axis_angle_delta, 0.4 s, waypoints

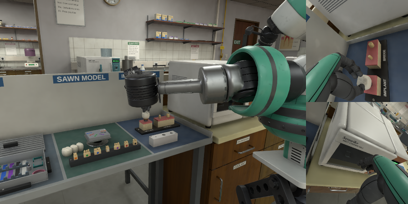R 392 -31 333, 0 0 -100, 100 0 0, 96, tips 15 -12 123, 21 106 124, 4 106 125, -13 107 122, -28 104 102. L 523 445 122, 0 -1 -100, -83 56 0, 18, tips 15 -29 124, 24 -60 125, 6 -64 125, -10 -40 66, -21 -39 60. Base. Camera -468 551 411, 96 -14 -24, -14 -99 2

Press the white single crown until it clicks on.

right position: 0.1 0.0 0.0
left position: 0.0 0.0 -0.2; gripper: 0.4; thumb: 0.0 -0.6 0.0; index: 0.0 0.9 0.0; middle: 0.0 0.8 0.0; ring: 0.0 0.0 0.0; little: 0.0 0.0 0.0
base: 0.0 0.0 0.0
